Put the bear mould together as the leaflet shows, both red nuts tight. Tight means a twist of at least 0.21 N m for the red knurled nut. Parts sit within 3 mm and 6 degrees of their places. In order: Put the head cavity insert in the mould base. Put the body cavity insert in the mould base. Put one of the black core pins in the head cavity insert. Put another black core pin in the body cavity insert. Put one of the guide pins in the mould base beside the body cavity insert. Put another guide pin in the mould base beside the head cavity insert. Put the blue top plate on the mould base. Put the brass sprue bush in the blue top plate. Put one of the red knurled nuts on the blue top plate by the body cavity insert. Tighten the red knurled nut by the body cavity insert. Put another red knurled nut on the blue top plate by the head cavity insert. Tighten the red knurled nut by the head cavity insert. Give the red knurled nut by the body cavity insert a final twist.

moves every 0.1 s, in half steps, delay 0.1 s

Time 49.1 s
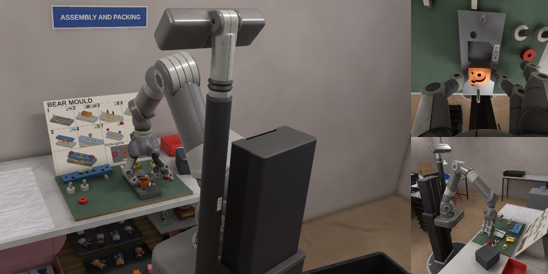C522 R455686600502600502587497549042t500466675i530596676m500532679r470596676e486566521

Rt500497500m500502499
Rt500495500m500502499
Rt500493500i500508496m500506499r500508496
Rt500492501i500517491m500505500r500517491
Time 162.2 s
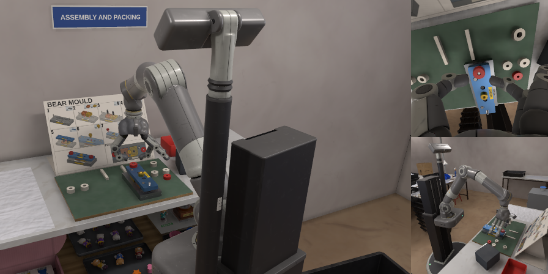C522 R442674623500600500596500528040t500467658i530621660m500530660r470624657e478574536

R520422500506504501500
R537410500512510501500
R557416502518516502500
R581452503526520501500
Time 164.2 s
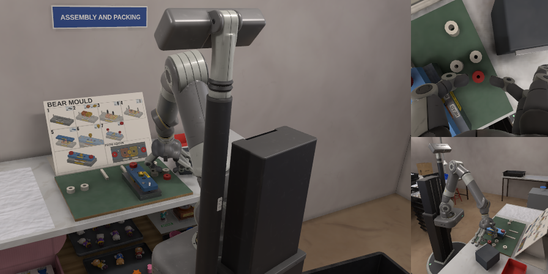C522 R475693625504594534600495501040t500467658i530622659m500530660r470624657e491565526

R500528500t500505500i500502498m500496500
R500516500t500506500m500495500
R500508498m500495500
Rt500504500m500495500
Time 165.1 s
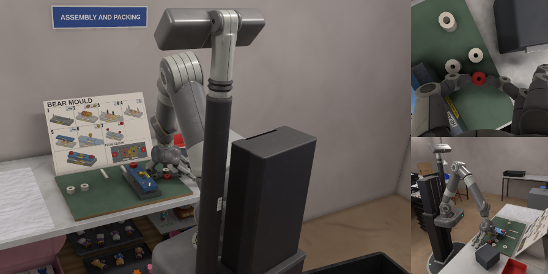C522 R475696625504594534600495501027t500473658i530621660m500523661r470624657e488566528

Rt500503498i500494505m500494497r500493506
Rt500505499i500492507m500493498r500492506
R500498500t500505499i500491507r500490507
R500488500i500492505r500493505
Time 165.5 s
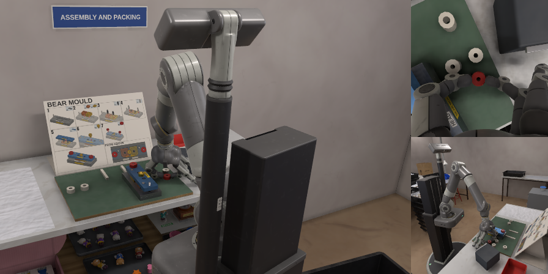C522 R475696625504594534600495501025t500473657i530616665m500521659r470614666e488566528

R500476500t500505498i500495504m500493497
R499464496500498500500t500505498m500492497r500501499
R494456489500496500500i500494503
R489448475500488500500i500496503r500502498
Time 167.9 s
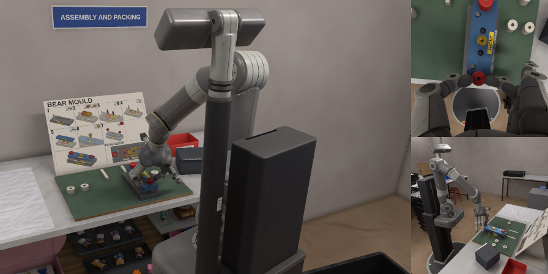C522 R462681588485594531584496554024t500474658i530602674m500521660r470602674e527558509

R500512500
R500508500
R500506500
hold
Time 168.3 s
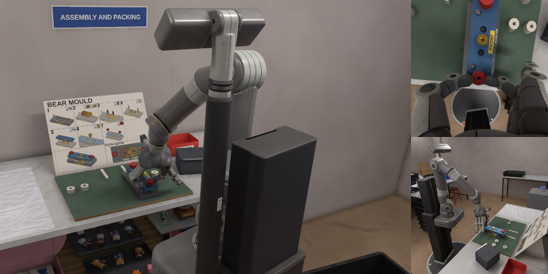C522 R462683589485594531584496554023t500474657i530602674m500520659r470602674e525558509

hold
R500500500
hold
hold
hold
R500500500
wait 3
Rt500504499i500504497m500495499r500505497
Rt500501500i500501499m500498500r500502499
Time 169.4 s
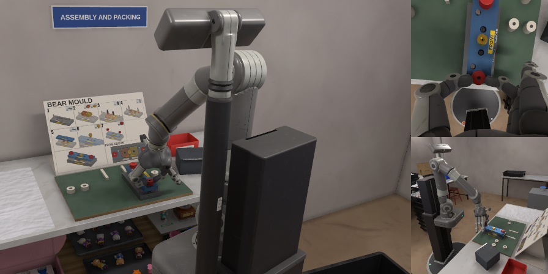C522 R462682588485594531584496554023t500474657i530602674m500520659r470602674e526558509

Rt500499500i500501500m500501500r500501500
Rt500497500m500502500r500499500
Rt500496500m500503500
Rt500495500i500503498m500505500
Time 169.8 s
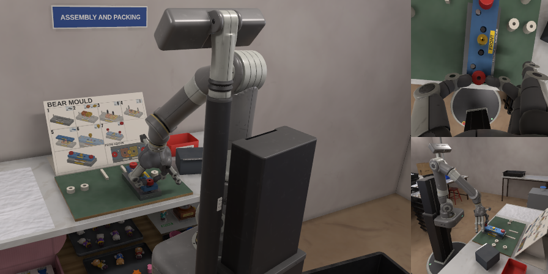C522 R462682588485594531584496554027t500472658i530601674m500522660r470601674e526558509

Rt500494500i500512492m500508500r500511493
Rt500497500i500513492m500506500r500516489
Rt500499500i500512492r500519487
Ri500510492r500513490
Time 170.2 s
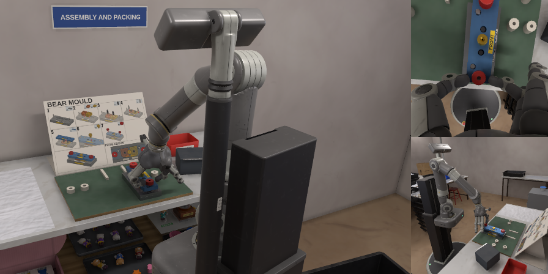C522 R462683588485594531584496554038t500468657i530615666m500529660r470617663e526558509

Ri500506495r500509493
Ri500505496r500505496
Ri500505495r500503497
hold
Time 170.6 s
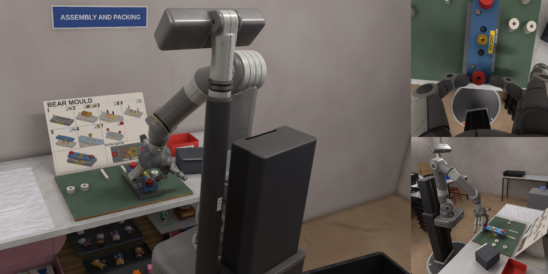C522 R462683588485594531584496554038t500468657i530618663m500530660r470624658e526558509

Ri500505496r500501499
R500500500498496500500
R500502502491486494500r500503497
R502504502484474490500i500505496r500504496
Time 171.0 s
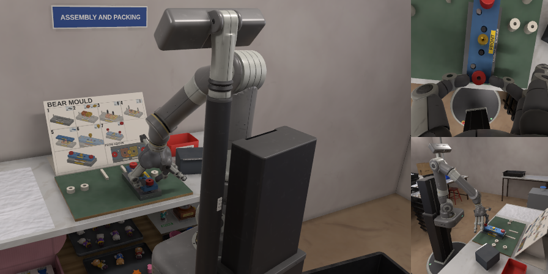C522 R462683588485595528581496558038t500468658i530621661m500530660r470622660e524558509

R500504502480466488500i500504496
R498500502479462483500
R495500503479458481500
R495500503480456479500
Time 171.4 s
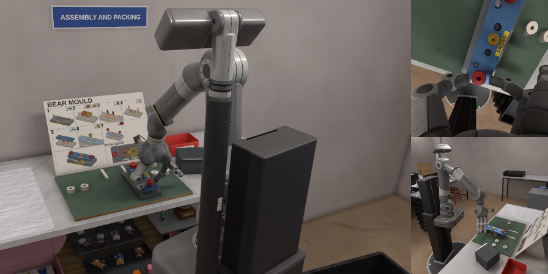C522 R462683588492599509561498579038t500468658i530624657m500530660r470621660e510559513

R497500503482456480500
R500500502490454488500e451510508
R500500500497460495500t500505500m500495500r500504497
R502500498500478500500
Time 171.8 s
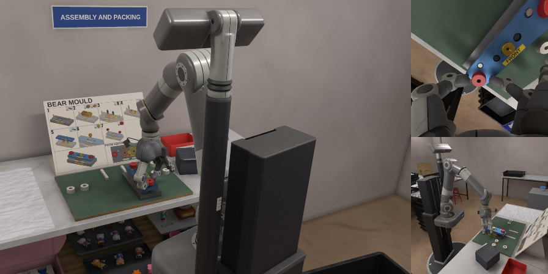C522 R461683589500600500532500595037t500469658i530624657m500529660r470622660e500561515

Rm500495500
R500500500t500503500m500495500
R500498500500500500500t500503500m500495500
Rm500495500
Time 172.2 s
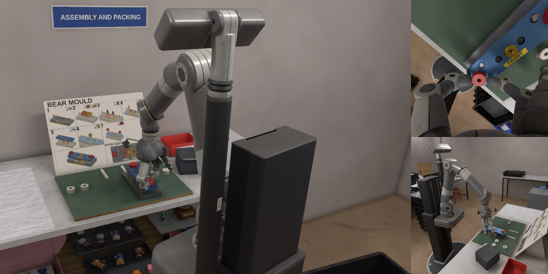C522 R462683589500600500530500595027t500473658i530624657m500523660r470625657e500561515

R500500500t500499499m500499499
Rt500501499i500497503m500496498r500497503
Rt500503498i500493506m500492496r500493506
Rt500505498i500493506m500491496
Rt500506498i500492506m500490496r500492506
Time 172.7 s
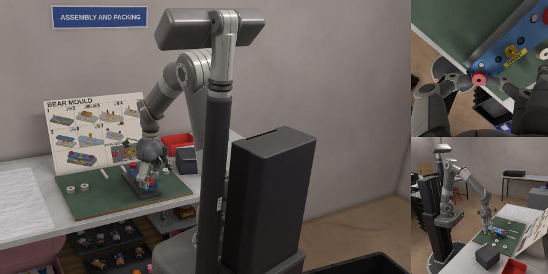C522 R462683589500600500530500595025t500473657i530619661m500522660r470620661e500561515

Rt500506498i500492506m500490496r500492506
Ri500492506r500492506
Ri500492505r500492505
Ri500492505r500492505
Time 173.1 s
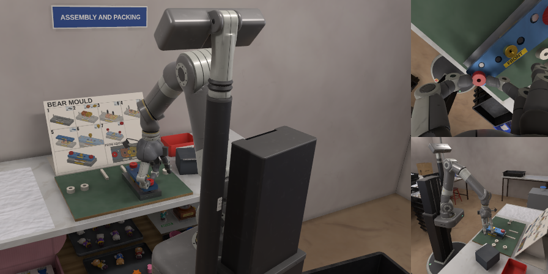C522 R462683589500600500530500595024t500474657i530611668m500522660r470611668e500561515

R500500500500512500500i500492505r500492505
R500500500500552500500i500492505r500492505
R500502498500586500500i500492505r500492504
R500502498500600500500
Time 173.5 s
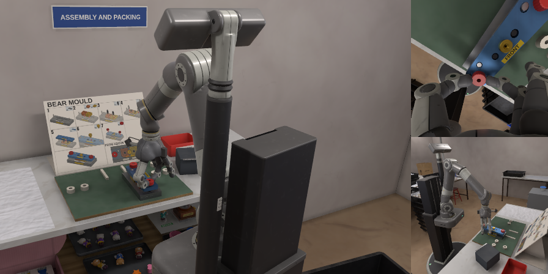C522 R462683589500600500561500579024t500474657i530601674m500521660r470601674e499561515

R500500500500602500500
R500500500500600500500i500499500r500496502
R500500498500600500500
R500502500500602500500
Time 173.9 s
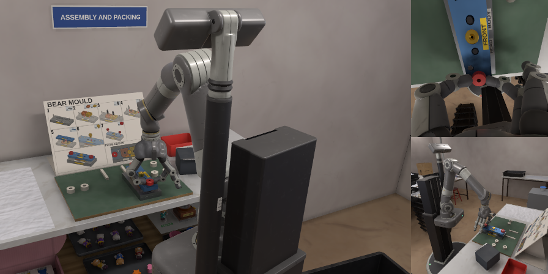C522 R462683588500600500599500513024t500474657i530598675m500521660r470596676e498561513

R500502500500604500500i500498501e474504486
R500500500500606500500
R500500500500602500500t500504499m500492497
R502500500500574500500t500502500i500500499m500497499
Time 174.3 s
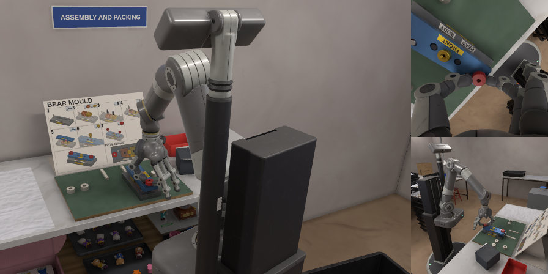C522 R461683588499600500579501438024t500474657i530596676m500521660r470595677e492562510

R502500500500536498500t500499500i500502499m500501500
R502502500500476500500t500498500m500502500
R502502500500422500500t500497500m500503500
R502500500500398500500t500496500m500504500
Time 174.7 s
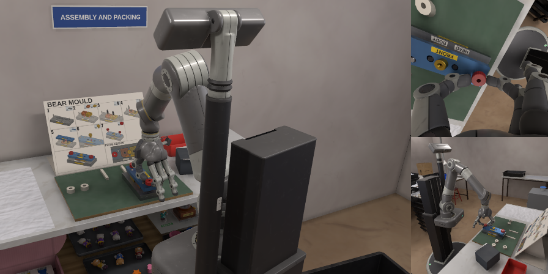C522 R462684588500600500586500448028t500472658i530598675m500523660r470595677e493562511

R500500500500392500500t500496500
R500500500500394500500
R500498502500398500500t500499500i500513493m500502500r500515492
R500498502500400500500t500501500i500516490r500522487
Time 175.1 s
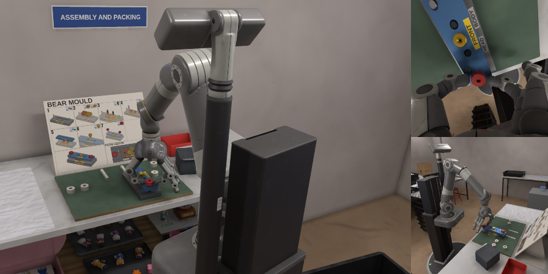C522 R462684588500600500596500526035t500468658i530600674m500527660r470597676e498561514

R500500502500400500500i500520486r500522486
R500500502500400500500i500515488r500515490
R500500500500400500500t500502500i500512490m500499500r500512491
R500500500500420500500t500505500m500495500
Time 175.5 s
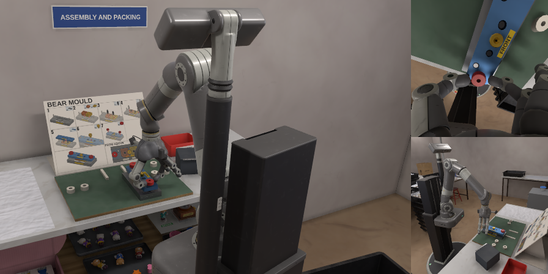C522 R462684589500600500551500586035t500470658i530621660m500528660r470620661e500560515

R500500500500452500500
R498500500500478500500t500504500m500495500
R500500500t500498500m500495500
Rt500499500m500497499
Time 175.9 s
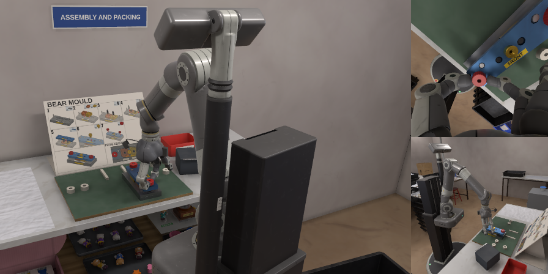C522 R461684589500600500529500596027t500473658i530624657m500523661r470624658e501560515

Rt500502499i500497503m500494497r500498502
Rt500505497i500494505m500492495r500494505
R500500498500528500500i500493506m500491495r500490508
R500500498500568500500t500506498i500492506m500490496r500491507
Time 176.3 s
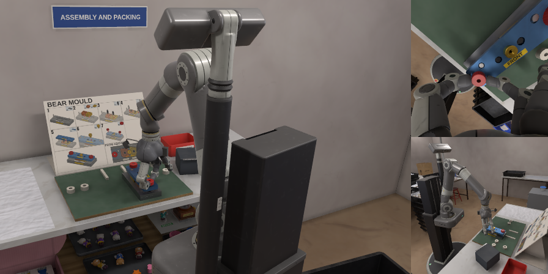C522 R462684589500600500538500593025t500473657i530620661m500522659r470619662e500560515

R500498498500594500500i500492506r500492506e490502492
R500498498500600500500i500492506r500492505
R500498498500600500500i500492505r500492505
R500500498500600500500i500492505r500492505
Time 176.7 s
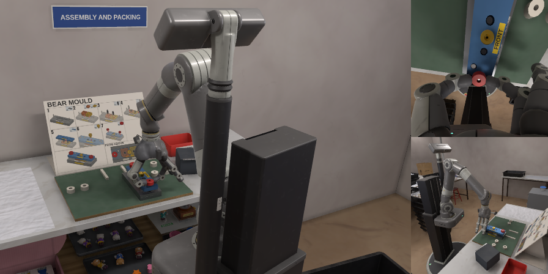C522 R462684588500600500590500543024t500474657i530611668m500521660r470608669e498561514

R500500500500602500500i500492505r500492505
R500500500500602500500i500492505r500493504
R500500498500602500500i500492504e481504486
R500500498500602500500i500492504
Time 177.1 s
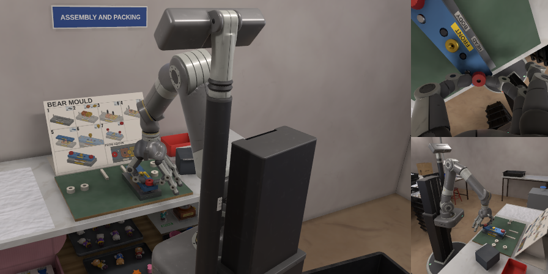C522 R462684588500600500591500458024t500474657i530600674m500521660r470600674e495561512

R500500500500594500500t500504499i500497502m500494498
R500500500500564500500t500501500i500503499m500498500r500501500
R500500500500518500500t500499500i500505497m500501500
R502500500500458500500t500497500i500504498m500502500
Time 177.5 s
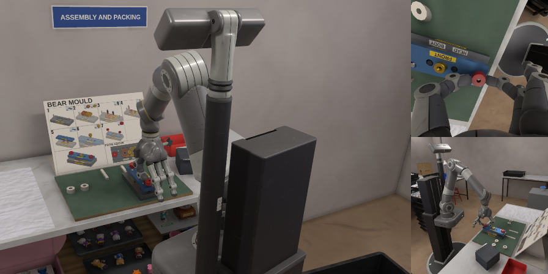C522 R461684588500600500570500428026t500473658i530600674m500522661r470601674e491562510

R502500500500412500500t500496500m500504500
R502500500500394500500t500496500m500504499
R500500500500394500500t500496500
R500500502500396500500t500499500i500506496m500503500r500507496
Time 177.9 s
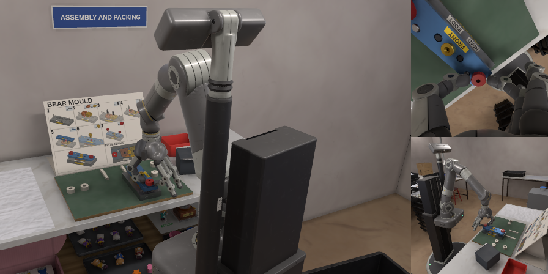C522 R462684588500600500600500493034t500469658i530603673m500526660r470601674e497561513

R500498502500398500500i500514491r500511493
R500498502500400500500t500501500i500516489r500511493
R500500500500400500500i500514489m500501500r500515489
R500500500500400500500t500501500i500509492r500513490
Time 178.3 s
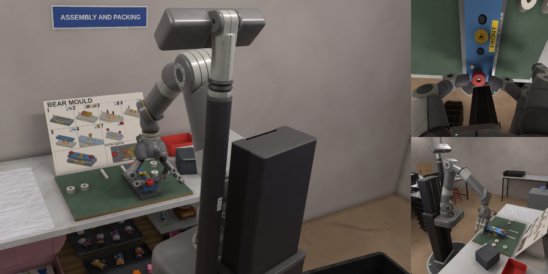C522 R462684589500600500576500565035t500469658i530618663m500528660r470613666e499561515

R500500500500404502500t500504500i500507494m500496500r500511490
R500500500500430502500t500505500m500495500
R500500500500462500500t500505500m500495500
R500500500500484500500t500504500m500495500
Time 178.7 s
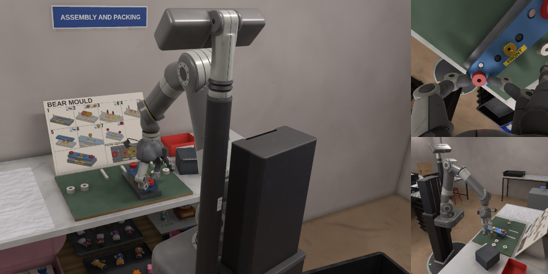C522 R462684589500600500532500595028t500473658i530625657m500524660r470624657e501560516

Rt500498500m500499499
Rt500500499i500498502m500496498r500499501
Rt500502498i500494505m500493496r500497503
R500500500500506500500t500505498i500493506m500490496r500493505
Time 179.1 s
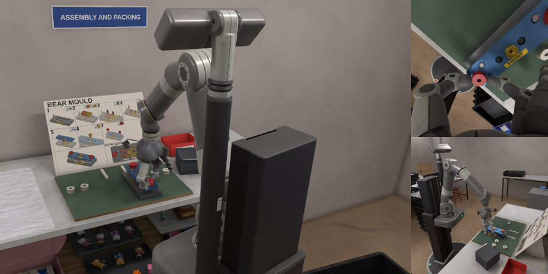C522 R462684589499600500530500596027t500473657i530623658m500523660r470623657e501560516

R500500500500540500500i500492506r500492506
R500500500500578500500t500505498i500492506m500490496r500492506e487502493
R500500498500596500500t500506498i500492506r500492505
R500500498500600500500i500492505r500492505
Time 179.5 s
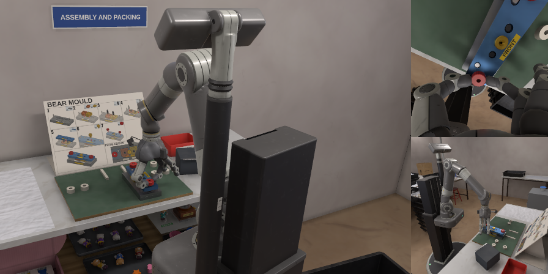C522 R462684589500600500571500570025t500474657i530614665m500521659r470614664e499561514

R500498500500602500500i500492505r500492505
R500500500500602500500i500492505
R500500500500600500500i500492505r500495503
R500500500500600500500i500492505r500495503
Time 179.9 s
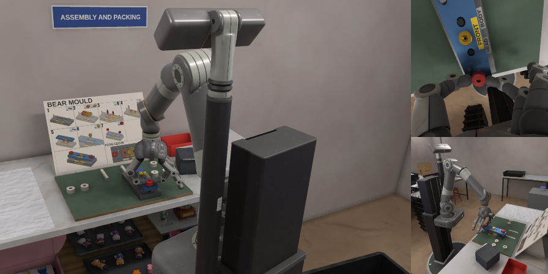C522 R462684588500600500600500500024t500474657i530605671m500521660r470607669e497561513

R500500500500602500500i500491504r500495503e474506486
R500500500498604500500
R500500500500586500500t500503499i500499500m500495498r500499501
R502500500500552500500t500499500i500505498m500499500r500503498
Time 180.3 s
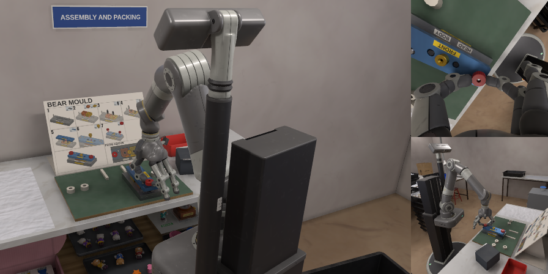C522 R461684588500600500574500433025t500474657i530596675m500521660r470602672e492562510

R502500500500500500500t500498500m500501500r500503498
R502500500500442500500t500497500m500503500
R502500500500404500500t500496500m500504500
R502500502500394500500
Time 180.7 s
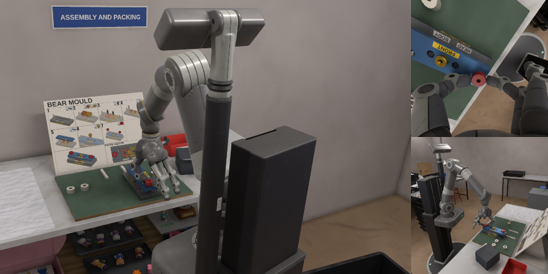C522 R462684588500600500595500469031t500470657i530602673m500525660r470605670e495561512

R500500502500396500500t500497500
R500500500500396500500t500499500i500509495m500502500r500507496
R500498500500398500500t500501500i500515490m500502500r500510494
R500498500500400500500i500516489r500515491
